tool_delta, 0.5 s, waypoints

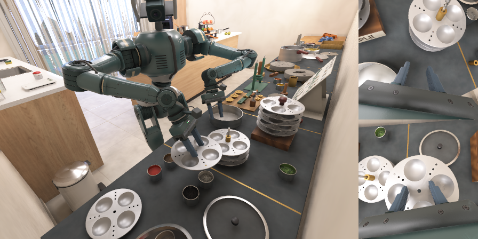R 35 417 479, 43 88 -21, -44 0 -90, 52. L 159 466 771, 14 88 -45, -95 -1 -31, 42. Base. Camera 1350, -4 52 85, 100 7 0

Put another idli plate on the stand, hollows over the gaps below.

R555419475516500471490 L500500500 B500500500
